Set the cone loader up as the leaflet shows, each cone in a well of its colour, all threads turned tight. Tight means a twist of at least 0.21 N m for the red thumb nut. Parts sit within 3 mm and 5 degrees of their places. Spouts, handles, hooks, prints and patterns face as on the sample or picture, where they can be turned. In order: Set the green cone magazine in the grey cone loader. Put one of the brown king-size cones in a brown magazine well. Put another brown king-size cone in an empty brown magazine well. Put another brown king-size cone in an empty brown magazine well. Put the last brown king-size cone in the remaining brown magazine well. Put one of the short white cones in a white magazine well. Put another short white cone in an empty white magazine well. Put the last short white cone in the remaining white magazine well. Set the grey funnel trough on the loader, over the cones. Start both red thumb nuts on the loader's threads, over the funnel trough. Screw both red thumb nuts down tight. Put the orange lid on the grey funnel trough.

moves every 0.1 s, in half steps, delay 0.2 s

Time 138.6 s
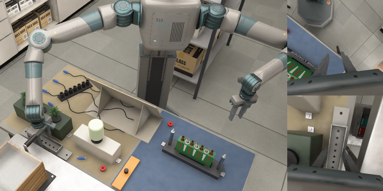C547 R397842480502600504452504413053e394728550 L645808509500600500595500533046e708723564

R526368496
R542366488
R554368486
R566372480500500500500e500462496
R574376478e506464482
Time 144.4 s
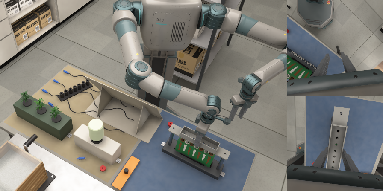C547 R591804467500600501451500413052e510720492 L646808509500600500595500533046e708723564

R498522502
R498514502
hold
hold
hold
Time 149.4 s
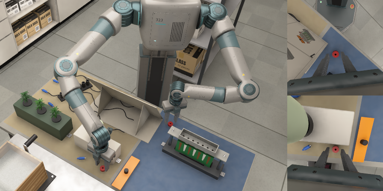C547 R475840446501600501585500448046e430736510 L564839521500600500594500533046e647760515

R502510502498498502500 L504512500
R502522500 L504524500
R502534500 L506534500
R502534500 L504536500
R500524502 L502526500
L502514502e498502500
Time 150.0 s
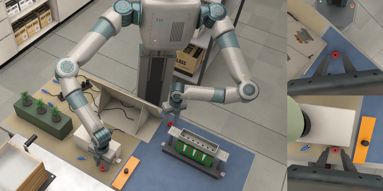C547 R475844446500600500586500449046e432738509 L564843521500600500594500533046e648763517

R502502502
hold
hold
R502498502500500500460 L502498502498500500460
R502498502500500500460 L502498502498500500460
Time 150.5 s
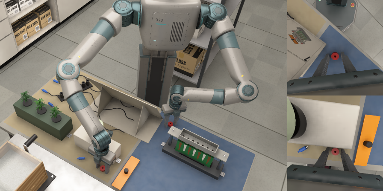C547 R475846446500600500586500449046e433739509 L564846521500600500594500533046e647763517

R502498502500500500465 L500498502500500500460
L500498502500500500490
R502494502 L500496500500500500490
R502486502500498500500 L502486500500498500490
R506472500500494500500 L506470498500494500500
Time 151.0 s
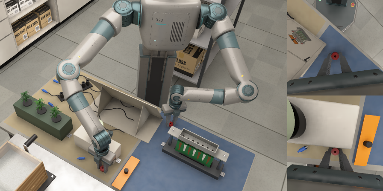C547 R475846446500600500586500449029e433739509 L564846521500600500594500533029e647763517

R520448494500486500500 L520444486500484500500
R540430486500478500500 L536422470500476500500
R568420476500470500500 L556408450500468500500e558436498
R592420472500464500500 L570402436500462500500e570426502
R606424483500460500500 L580404428500460500500
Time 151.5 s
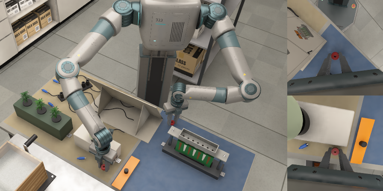C547 R478838444500600500590500456029e434735507 L567837518500600500591500541029e653757516

R614426499500460500500 L584404424500460500500
R614430523500460500500e550462470 L586406424500460500500
R612432541500460500500 L586408422500460500500
R610436557500460500500 L588410422500460500500
R606442567500460500500 L588414420500460500500
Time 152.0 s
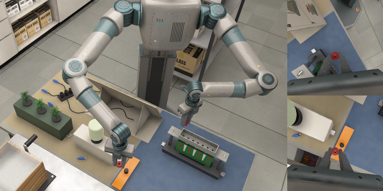C547 R500823443500600500598500482029e444727500 L584818502500600500576500565029e668742519

R604444575500462500500 L586418414498458498500
R602446579502462500500 L585426406498458498500
R602446581502462500500 L581436398500458498500e522454508
R602450581502462500500 L579448392500458500500e508464500
R602450579502462500500 L575466384498458500500e496474492
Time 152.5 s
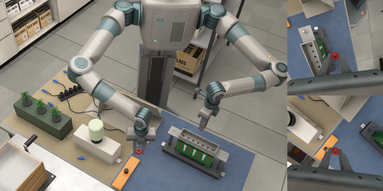C547 R522812457500600500599500510029e451721497 L601801484500600500554500584029e677731523

R604452579502462500500 L573484380498458500500e484486484
R606456577502462500500 L565506382498460498500
R606460577500464500500 L557520392498464498500
R602472573500468498500 L542528418496472498500
R592486566500472498500 L526528446496480498500
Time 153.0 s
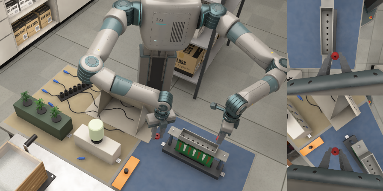C547 R544802472499600500593501537029e465716492 L616797460499600501527499596029e675728521

R570500552500480498500 L512518472
R548508536500486500500 L504508488498494498500
R524508520 L500502498
R510504510
L496500502500500500500
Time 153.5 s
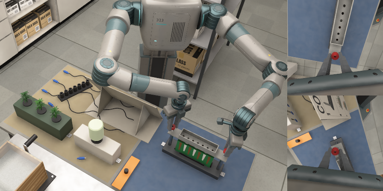C547 R560801483499600500586501551029e478716490 L621801450500600500516500599029e672730519

R498500502500500498500
R498498502
hold
hold
L498496504
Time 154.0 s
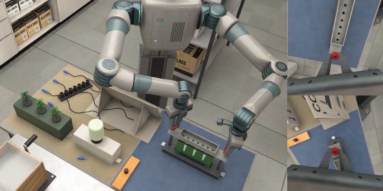C547 R561801484500600500586500552029e478717490 L621801450500600500515500599029e672730519

R494500502e500498500 L496496504
Re500498500
L496496502
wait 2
R500506502 L498506500
R502512500 L498514500
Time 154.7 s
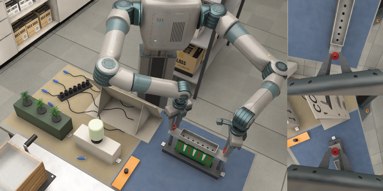C547 R560802484500600500586500552029e477716490 L621801450500600500515500599029e672730519

R502518502 L498520500
R500520500 L498520500
R498520502 L498518502
R498518502 L498516502
L498512502
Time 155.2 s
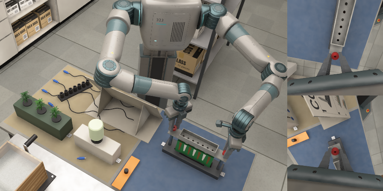C547 R561805483500600500586500552029e478718490 L621805450500600500515500599029e671732519

R498506502
hold
hold
R498500502500520500500 L498500502500524500500
R498500502500542500500 L498500502500550500500
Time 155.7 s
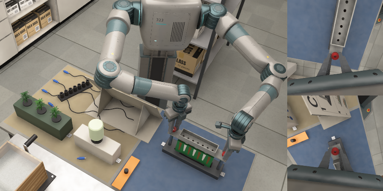C547 R561807483500600500586500552029e478719490 L621806450500600500515500599029e671733519

R498500502500580500500 L498500502500588500500e494494494
R498500502500612500500 L498500502500616500500
R498500504500634500500 L498500502500636500500
R498500504500642500500e500510500 L498500502500644500500e494488492
R500500504500646500500 L498500502502646500500
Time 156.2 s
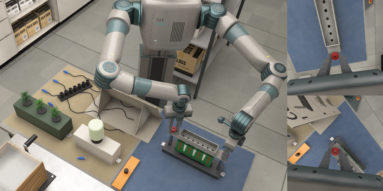C547 R561807483500600500600500498029e478721490 L621807450500600500568500573029e671732519

R500500504500648500500 L498500502502648500500
R500500502500648500500 L498500502500648500500
R500500502500648500500 L498500502500648500500e494492494
R500500502500648500500 L498500502500648500500
R500500502500648500500e500514502 L498500502500648500500
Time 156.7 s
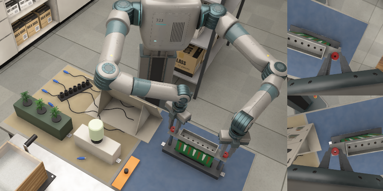C547 R560807484500600500550500413029e478723490 L621807450500600500598500478029e671730518

R502500502500648500500 L498500502500648500500
R502500502500648500500 L498500502500648500500
R502500500500648500500 L498500502500648500500
R502500500500648500500e502512500 L498500502500648500500
R502500500498650500500 L498500502502648500500e492496492
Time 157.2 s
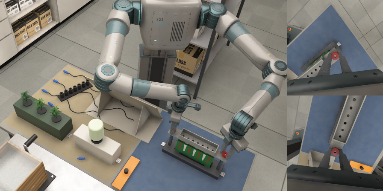C547 R560807484499600501450500413029e477726491 L621807450500600500530500405029e671728518

R500498500498650500500 L498500502502648500500
R500498500498648500500 L498498502500648500500
R500498500498648500500 L498498502500648500500e494492494
R500498498498648500500 L498498502500646500500
R500498498498648500500 L498498502500646500500
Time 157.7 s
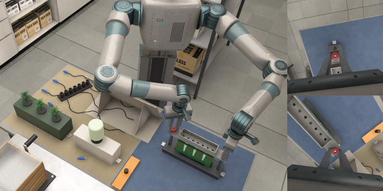C547 R561807484500600501400500499029e477728491 L621807450500600500433500426029e671727518

R498498498498648502500 L498498502500648500500
R498498500500644502500 L498498502502644500500e490496492
R498498500500622500500 L498498502502624500500
R498498500500592500500 L498498502500598500500
R498498500500556500500 L498498502500562500500
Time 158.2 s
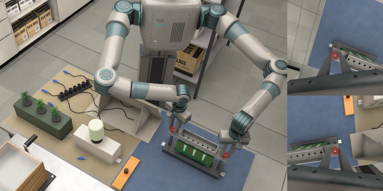C547 R561807484500600500446500584029e476732492 L621807450500600500402500517029e671726518

hold
hold
hold
hold
hold
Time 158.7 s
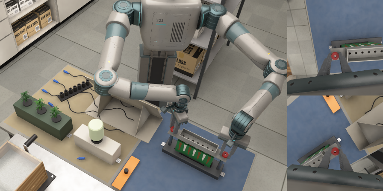C547 R561807484500600500468500595029e476733492 L621807450500600500410500543029e671726518

R498498500500500500510 L498498502500500500510
L498498502500500500509
hold
hold
hold
hold
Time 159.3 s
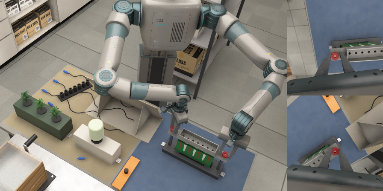C547 R561807484500600500468500595029e476733492 L621807450500600500410500543038e671726518

L498498502
hold
R498498504500482500500 L498498502500484500500
R498498502500454500500 L498498502500456500500
R498498502500420500500 L498498502500420500500
R498498502500390500500 L498498502500390500500e494502496
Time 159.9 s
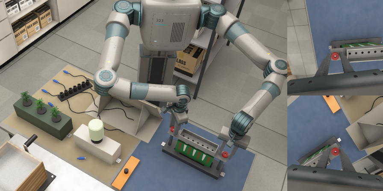C547 R561807484500600500463500593039e476733492 L621807450500600500408500539038e671726518

R498498502500368500500 L498498502500368500500
R498498502500358500500e506476496 L498496502500358498500
R498500504500354500500 L498498504500354498500
R498498502500354498500 L498498504500354498500
R498498502500352498500 L498498502500354500500e494504496
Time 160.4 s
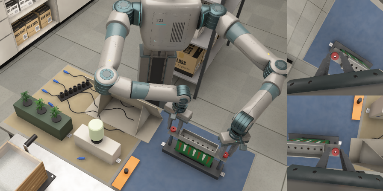C547 R561807483499600501407499536039e477729491 L621807450500600501409500459038e671727518

R498498502500352498500 L498496502500352500500
R498498502500352498500 L498496502500352498500
R498498502500354500500 L498496502500352498500
R498498502500354500500 L498498502500352498500
R498498502500352500500 L498498502500352500500e494506496
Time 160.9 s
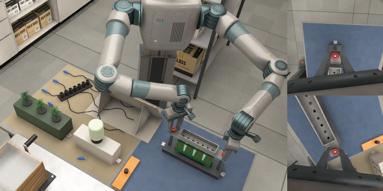C547 R561807483500600500422500438039e477726491 L621807450500600501489501401038e671728518

R498498502500352498500 L498498502500354500500
R498498504500352498500 L498498502500354498500
R498498502500354500500e506484498 L498498504500354498500
R498498502500354500500 L498498504500352498500
R498498502500352500500 L498498502500352500500
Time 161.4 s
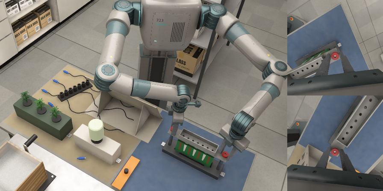C547 R561807484500600500514500401039e477724490 L621807450500600500580500440038e671729518

R498498502500352500500 L498496502500352500500e494510498
R498498502500352500500 L498498502500352500500
R498498502500352500500 L498496502500352498500
R498498502500362500500 L498498502500362498500e492510496
R498498502500378500500 L498498502500378500500
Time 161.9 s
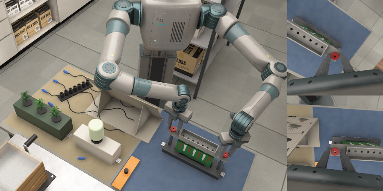C547 R561807483500600500593500462039e478721490 L621807450500600501592500540038e671731519

R498498502500408500500 L498498502498408500500
R498498502500444500500 L498496502500444500500
hold
hold
hold
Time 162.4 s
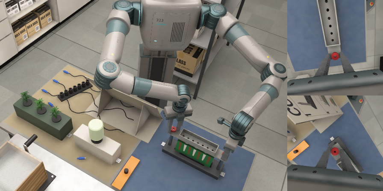C547 R561807484500600500595500531039e478720490 L621807450500600500545500589038e671732519

hold
R498498502500500500461 L498498504500500500462
hold
hold
hold
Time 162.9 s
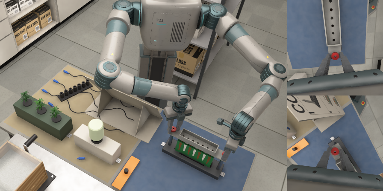C547 R561807483500600500594500533029e478720490 L621807450500600501543499590029e671732519

R498498502500506500500 L498498502498506500500
R498498502500530500500 L498498502498530500500
R498498502500562500500 L498498502500562500500e494492494
R498498502500598500500 L498498502500598500500
R498498504500622500500e502504500 L498498502500622500500
R500498504500638500500 L498498502500638500500
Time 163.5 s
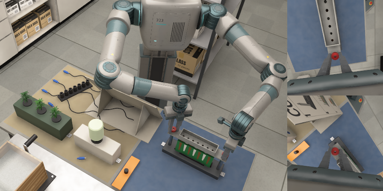C547 R561807483500600500599500513029e478721490 L621807450500600501561500579029e671731519

R500498504500644500500 L498498502500644502500
R500498502500646500500 L498498502500646502500e496492496
R500498502500646500500 L498498502500646502500
R500498502500648500500 L498498502500648502500
R500498502500648500500 L498498502500648502500
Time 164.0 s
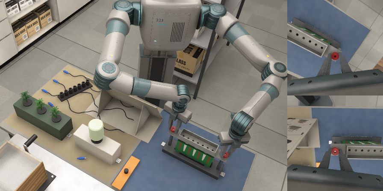C547 R560807483500600500566500425029e478722490 L621807450500600501600500495029e671730518

R500498502500648500500 L498498502500648502500e496492496
R502498502500648500500 L498498502500648502500
R502498502500648500500 L498498502500648502500
R502498500500648500500e500514502 L498498502500648502500
R502498500500648500500 L498498502500646500500
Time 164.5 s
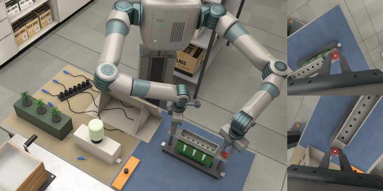C547 R560807484500600500469500405029e477725491 L621807450500600500546500411029e671728518

R500498500500648500500 L498498502500646500500
R500498500500648500500 L498498502502648500500e492496494
R500498500498648500500 L498498502502648500500
R500498498498646500500e498516502 L498498502500648500500
R500498498498646500500 L498498502500648500500
